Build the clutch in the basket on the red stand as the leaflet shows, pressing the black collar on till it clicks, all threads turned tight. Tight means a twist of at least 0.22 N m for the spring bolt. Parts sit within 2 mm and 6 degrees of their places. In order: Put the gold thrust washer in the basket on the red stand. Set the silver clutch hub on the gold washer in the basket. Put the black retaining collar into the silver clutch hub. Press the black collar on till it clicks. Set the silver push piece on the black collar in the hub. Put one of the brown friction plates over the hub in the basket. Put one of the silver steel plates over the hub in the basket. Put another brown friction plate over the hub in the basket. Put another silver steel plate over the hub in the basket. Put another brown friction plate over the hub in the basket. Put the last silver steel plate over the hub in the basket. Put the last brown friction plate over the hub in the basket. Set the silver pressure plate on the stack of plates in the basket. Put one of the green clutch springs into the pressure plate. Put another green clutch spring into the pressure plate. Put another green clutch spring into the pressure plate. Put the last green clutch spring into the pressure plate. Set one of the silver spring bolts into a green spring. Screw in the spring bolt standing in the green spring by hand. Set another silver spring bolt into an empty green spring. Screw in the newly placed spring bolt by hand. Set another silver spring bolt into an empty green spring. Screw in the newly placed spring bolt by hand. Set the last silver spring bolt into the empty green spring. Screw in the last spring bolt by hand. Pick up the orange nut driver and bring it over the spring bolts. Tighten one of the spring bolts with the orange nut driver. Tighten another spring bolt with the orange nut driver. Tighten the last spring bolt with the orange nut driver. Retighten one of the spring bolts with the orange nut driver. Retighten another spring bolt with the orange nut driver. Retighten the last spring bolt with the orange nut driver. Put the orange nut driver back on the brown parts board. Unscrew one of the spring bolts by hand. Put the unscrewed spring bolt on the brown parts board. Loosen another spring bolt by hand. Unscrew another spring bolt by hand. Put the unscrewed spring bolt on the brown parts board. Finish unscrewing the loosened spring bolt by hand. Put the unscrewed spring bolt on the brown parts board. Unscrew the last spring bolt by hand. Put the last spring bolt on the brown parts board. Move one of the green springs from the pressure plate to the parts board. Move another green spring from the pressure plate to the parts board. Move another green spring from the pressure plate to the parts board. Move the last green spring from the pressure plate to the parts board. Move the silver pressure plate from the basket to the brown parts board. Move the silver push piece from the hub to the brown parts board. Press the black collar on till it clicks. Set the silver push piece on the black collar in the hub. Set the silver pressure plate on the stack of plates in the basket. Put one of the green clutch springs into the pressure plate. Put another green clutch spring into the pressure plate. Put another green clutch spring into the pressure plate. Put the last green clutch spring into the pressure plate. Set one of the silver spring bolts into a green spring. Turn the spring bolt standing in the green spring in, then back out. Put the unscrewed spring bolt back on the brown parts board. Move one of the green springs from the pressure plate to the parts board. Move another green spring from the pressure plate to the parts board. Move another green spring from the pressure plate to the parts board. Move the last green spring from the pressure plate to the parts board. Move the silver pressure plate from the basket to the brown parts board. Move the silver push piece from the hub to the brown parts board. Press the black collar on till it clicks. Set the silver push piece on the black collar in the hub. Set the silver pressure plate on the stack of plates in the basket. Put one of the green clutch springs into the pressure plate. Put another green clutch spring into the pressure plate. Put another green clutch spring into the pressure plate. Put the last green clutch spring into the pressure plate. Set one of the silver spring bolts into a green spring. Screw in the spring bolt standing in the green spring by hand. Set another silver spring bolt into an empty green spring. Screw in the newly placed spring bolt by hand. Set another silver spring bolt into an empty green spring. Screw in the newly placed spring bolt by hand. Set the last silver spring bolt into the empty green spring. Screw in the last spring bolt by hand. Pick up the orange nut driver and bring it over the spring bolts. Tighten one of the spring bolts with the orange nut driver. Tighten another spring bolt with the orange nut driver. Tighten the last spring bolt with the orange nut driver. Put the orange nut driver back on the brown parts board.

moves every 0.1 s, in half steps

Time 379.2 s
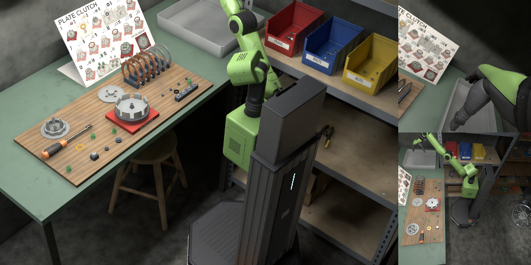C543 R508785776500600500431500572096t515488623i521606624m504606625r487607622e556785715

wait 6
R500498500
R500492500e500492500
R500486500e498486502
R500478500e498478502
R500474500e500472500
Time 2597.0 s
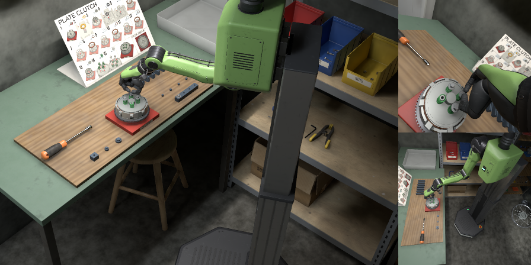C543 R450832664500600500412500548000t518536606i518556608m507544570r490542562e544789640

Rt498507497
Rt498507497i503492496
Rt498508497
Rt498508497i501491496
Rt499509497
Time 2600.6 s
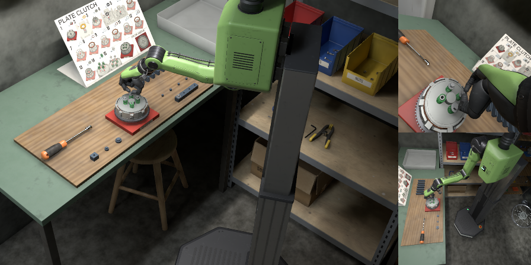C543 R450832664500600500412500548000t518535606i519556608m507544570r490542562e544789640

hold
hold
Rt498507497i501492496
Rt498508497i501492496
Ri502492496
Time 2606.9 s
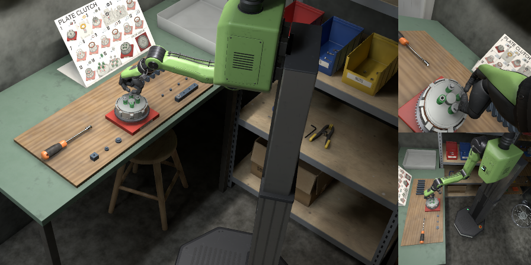C543 R450832664500600500413500549000t518535606i519556607m507544569r490542561e544789640

Rt499507498i501492498m500500501
Rm500500501
Rt498507497
Rt498508497i502492496
Rt498508496i503492496
Rt498509496m500500501
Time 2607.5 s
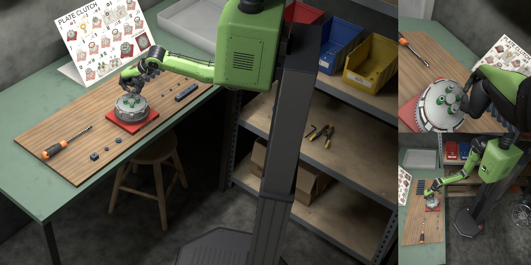C543 R450832664499600500413500549000t515536607i520555609m507544570r490542561e544789640

hold
Rt500509497i500492496r500500501
hold
Rt498500499i502498499
Rt496497500i502501500
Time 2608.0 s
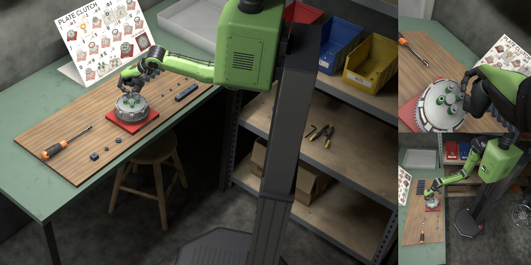C543 R450832664499600500413500549000t511539607i525553609m507544570r490542562e544789640

Ri502503500
Rt499496500i500504500
Rt505497500i496505500
Rt509497500i493504500
Rt509498500i493503500
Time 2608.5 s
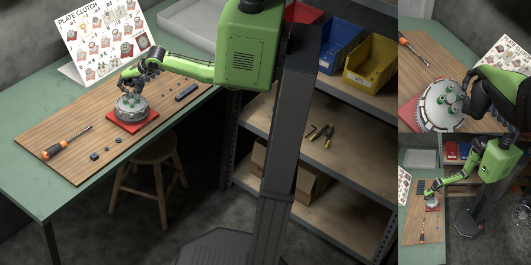C543 R450832664500600500413500549003t513534606i523559609m507544570r490542562e544789640

Rt506500499i496499499
Rt502504498i499494498
Rt501508498i501490497
Rt499508498i501491497
hold
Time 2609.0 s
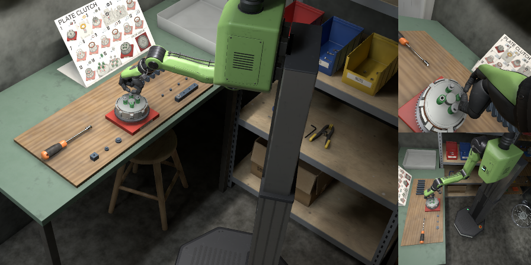C543 R450832664499600500413500549000t518535606i519556608m507544570r490542562e544789640

Rt498507498i501493497
Rt498507497
Rt498507497i502492497
Rt498508496
Ri502492496
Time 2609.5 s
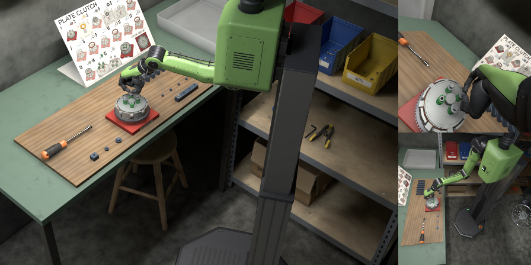C543 R450832664499600500413500549000t515536607i521555609m507544570r490542562e544789640

Rt498509496
hold
Rt496502499i502498499
Rt496500499i504500499
Rt495498499i504502499
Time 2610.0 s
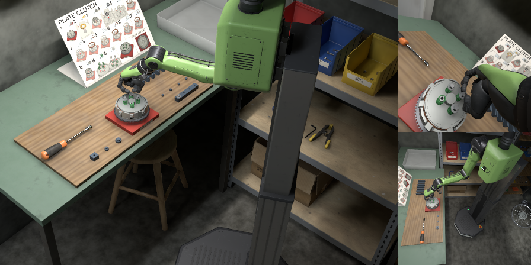C543 R450832664500600500413500549000t510537606i526554608m507544570r490542562e544789640

Rt498497500i502503500
Rt503497500i498504500
Rt508497500i494504500
Rt509497500i492503500
Rt507499500i494500500
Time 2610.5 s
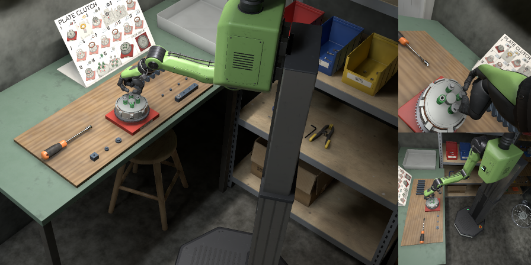C543 R450832664500600500413500549004t516533606i520560608m507544570r490542562e544789640

Rt503503499i497496499
Rt501507498i500492498
Rt500509498i501491498
R500500500t499507498i501492498
hold
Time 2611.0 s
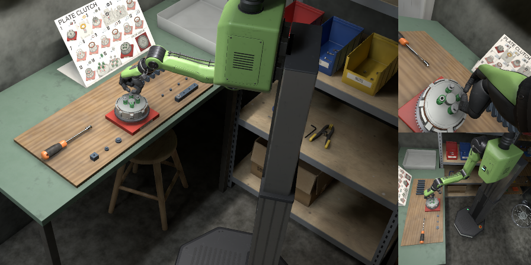C543 R450832664499600500413500549000t518535607i518556609m507544570r490542562e544789640

Rt498507497i502492496
hold
Rt498508496i503492496
Rt498509496
Ri501492496
Ri499492496
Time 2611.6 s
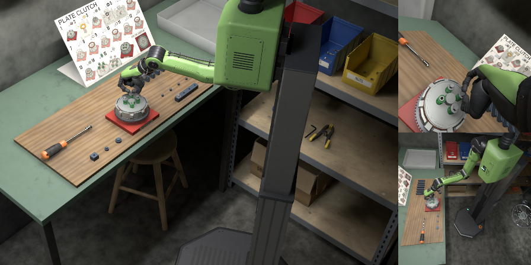C543 R450832664499600500413500549000t513536607i523555609m507544570r490542562e544789640

Rt500509497
Rt496501499i502499499
Rt494498499i504501499
Rt496498499i504502499
Rt500497500i500504500
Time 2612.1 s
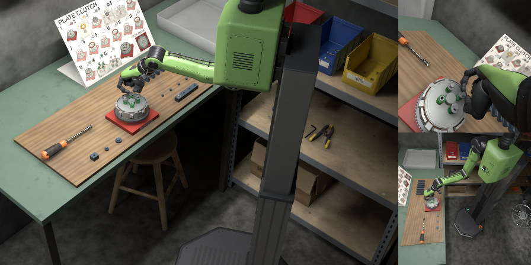C543 R450832664500600500413500549000t508536606i527555608m507544570r490542562e544789640

Rt506497500i495504500
Rt509497500i492504500
Rt508498500i493502500
Rt505501499i496498499
Rt502505498i499493498
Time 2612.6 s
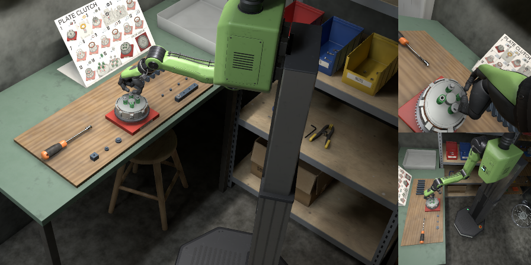C543 R450832664500600500413500549004t518533606i519559608m507544570r490542562e544789640

Rt501508498i501490498
Rt499507499i501492498
Rt499507498
Ri502493496
Rt498508496
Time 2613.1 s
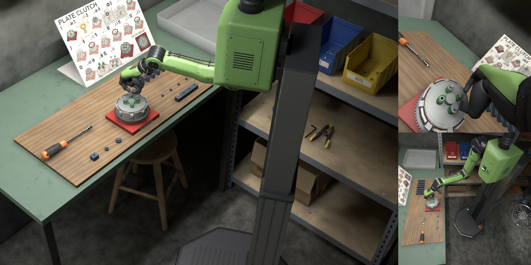C543 R450832664499600500413500549000t517535607i519556609m507544570r490542562e544789640

Ri502492496
Rt498508496i502492496
Rt499508497
Rt499509497
Ri500491496
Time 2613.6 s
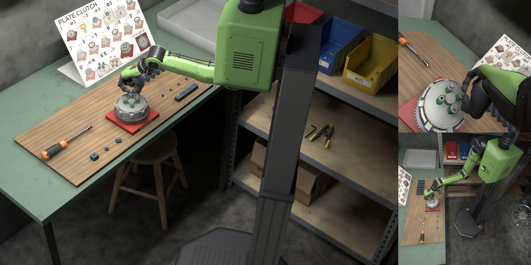C543 R450832664500600500413500549000t513537607i523555609m507544570r490542562e544789640

Rt497501499i502498499
Rt496499499i503500499
Rt496497500i502503500
Rt499497500i501504500
Rt504497500i497505500
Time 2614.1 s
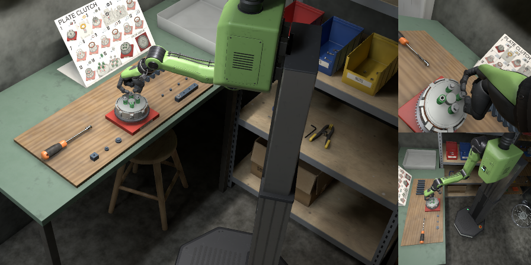C543 R450832664500600500413500549000t508535607i527556608m507544570r490542562e544789640

Rt508497500i493504500
Rt509497500i492503500
Rt506500500i495499500
Rt503504499i498495499
Rt501508498i501491498
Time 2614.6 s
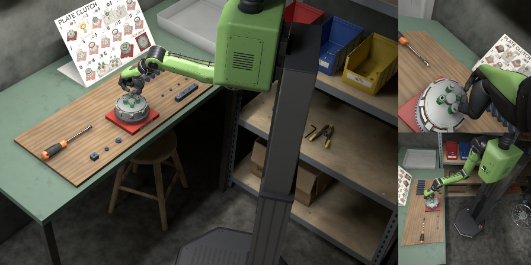C543 R450832664500600500413500549002t518534606i519558608m507544570r490542562e544789640

Rt500508497i501491497
Rt499507497
Rt498507497
Ri502492496
Rt498508496
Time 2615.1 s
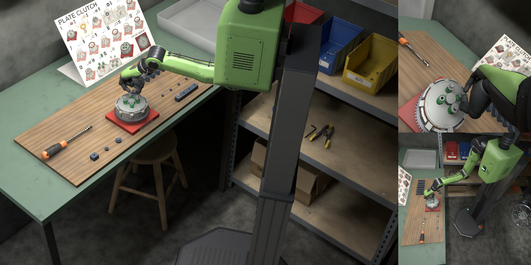C543 R450832664500600500413500549000t517535607i519556609m507544570r490542562e544789640

Rt498508496i502492496
Rt498509496i502491496
hold
Rt500509497
Ri498492496
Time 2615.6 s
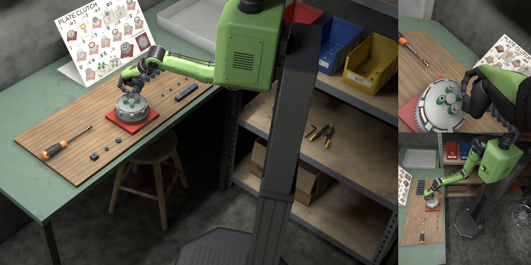C543 R450832664500600500413500549000t512537607i525554609m507544570r490542562e544789640

Rt496500500i501500500
Rt495498499i503502499
Ri502503499
Rt502497500i499505500
Rt506497500i494505500
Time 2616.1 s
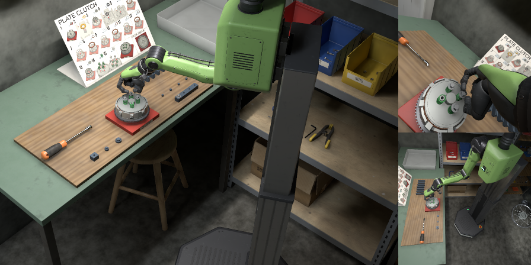C543 R450832664500600500413500549001t510535606i526557608m507544570r490542562e544789640

Rt509497500i491504500
Rt507498500i493501500
Rt504502499i497496499
Rt502506498i500492498
Rt501509498i501490498
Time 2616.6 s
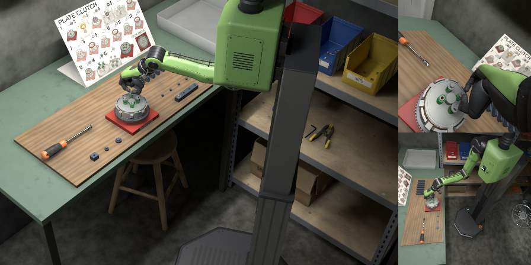C543 R450832664500600500413500549000t518535606i519556607m507544570r490542562e544789640

Rt499507498i501492498
hold
Ri502493496
Rt498508496i502492496
hold
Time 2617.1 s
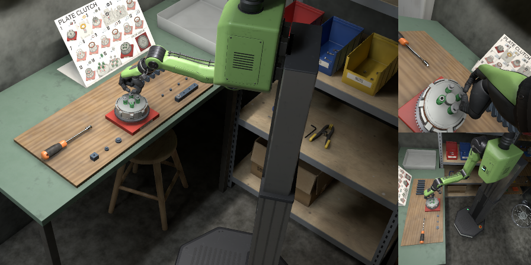C543 R450832664499600500413500549000t516535607i520556609m507544570r490542562e544789640

Rt498509496i502492496
hold
Rt499509497i501491496
hold
Rt497501499i503498499
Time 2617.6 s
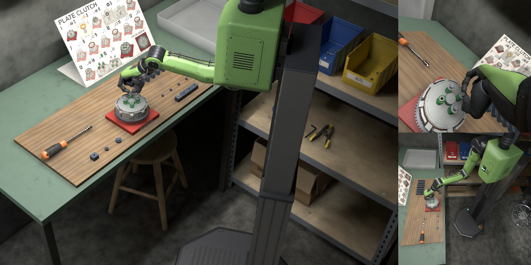C543 R450832664499600500413500549000t512537607i524554609m507544570r490542562e544789640

Rt495499499i504501499
Rt495498499i503502499
Rt499497500i500504500
Rt505497500i496505500
Rt509497500i492504500
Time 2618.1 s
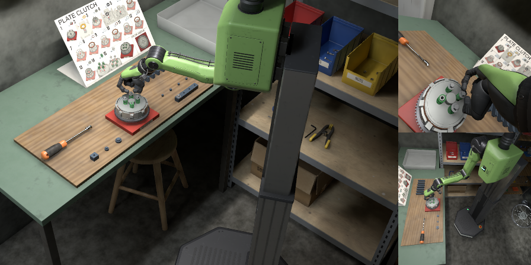C543 R450832664500600500413500549002t511534606i524558608m507544570r490542562e544789640

Rt509498500i492503500
Rt506500500i496499500
Rt502504499i499494499
Rt501508498i501490498
Rt499508498i501491497
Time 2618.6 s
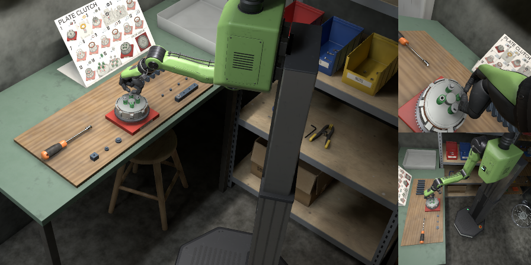C543 R450832664500600500413500549000t518535606i519556608m507544570r490542562e544789640

hold
Rt499507497
Rt498507496i502492496
Rt498508496
Rt498508496i503492496
hold
Rt499509497i501492496
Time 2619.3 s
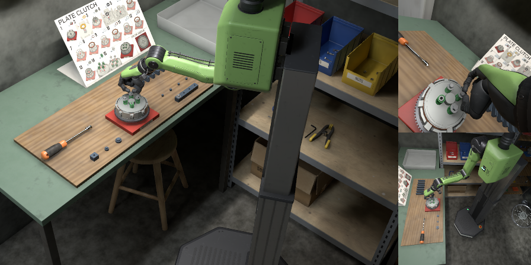C543 R450832664499600500413500549000t514536607i522555609m507544570r490542562e544789640

Ri500491496
Rt498501500i502498500
Rt497498500i503500500
Rt496496500i502503500
Rt498496500i501504500
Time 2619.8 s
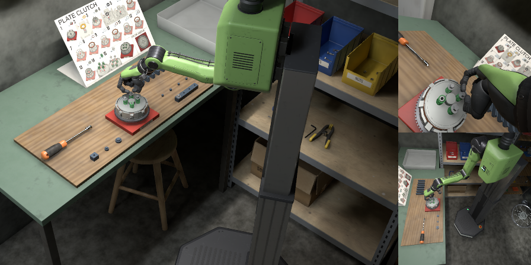C543 R450832664500600500413500549000t509537607i527554608m507544570r490542562e544789640

Rt503497500i498504500
Rt508497500i494504500
Rt509498500i491503500
Rt507499499i494501499
Rt503503499i497496499
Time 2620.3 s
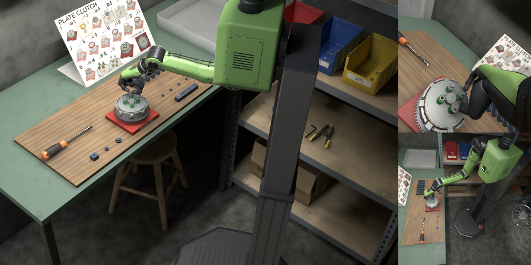C543 R450832664500600500413500549004t517533606i519560608m507544570r490542562e544789640

Rt501507498i501492498
Rt500509498i501490498
Rt499506498i501493497
Ri501493497
Rt498507497i502493496
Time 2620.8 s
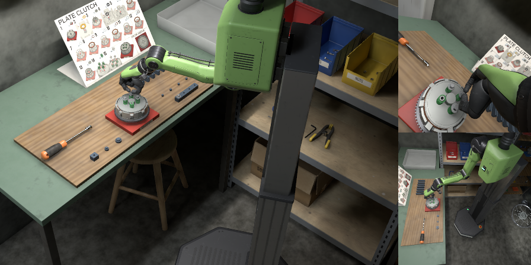C543 R450832664499600500413500549000t518536607i519555609m507544570r490542562e544789640

hold
Rt498508497i503492496
Rt498508497
hold
Rt499509497i499491496
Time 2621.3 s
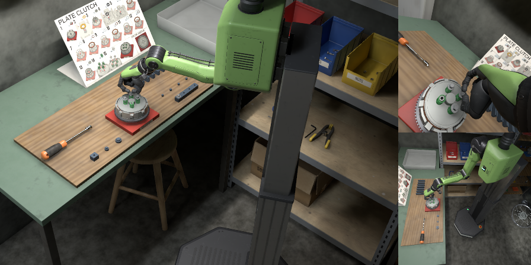C543 R450832664500600500413500549000t514536607i524555609m507544570r490542562e544789640

hold
Rt496501499i501499499
Rt495498499i502502499
Ri502503499
Rt501497500i500504500
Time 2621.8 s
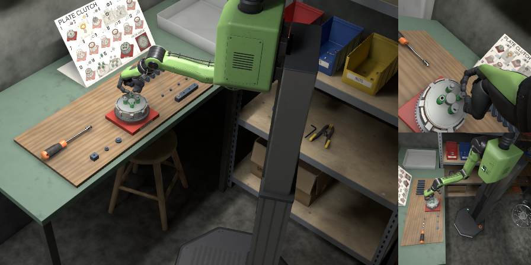C543 R450832664500600500413500549000t508536606i527555608m507544570r490542562e544789640

Rt506497500i495505500
Rt509497500i492504501
Rt508498500i493502500
Rt504501499i496498499
Rt502505498i500493498
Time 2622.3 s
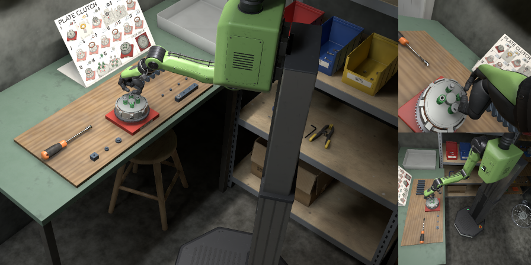C543 R450832664500600500413500549003t518533606i519559608m507544570r490542562e544789640

Rt501508498i501490498
Rt499507499i501492498
Rt499507498
Rt499508497i502493496
Rt499508496
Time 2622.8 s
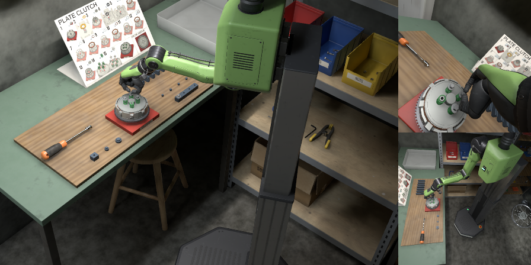C543 R450832664499600500413500549000t517535607i519556609m507544570r490542562e544789640

Rt498508496i502492496
Rt498509496i502492496
hold
Rt499509496i500491496
hold
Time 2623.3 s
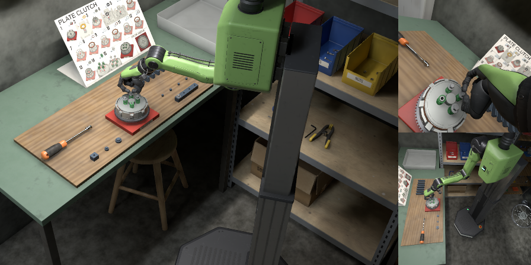C543 R450832664499600500413500549000t513537607i523555609m507544570r490542562e544789640

Rt497501500i502498500
Rt495499499i504500499
Rt495498499i504502499
Rt499498500i502503500
Rt504497500i497504500
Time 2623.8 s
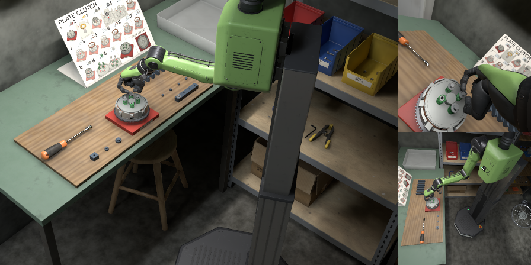C543 R450832664500600500413500549000t508535606i527556608m507544570r490542562e544789640

Rt508497500i493504500
Rt509498500i492503500
Rt506500500i495500500
Rt503504499i498495499
Rt501507498i501491498
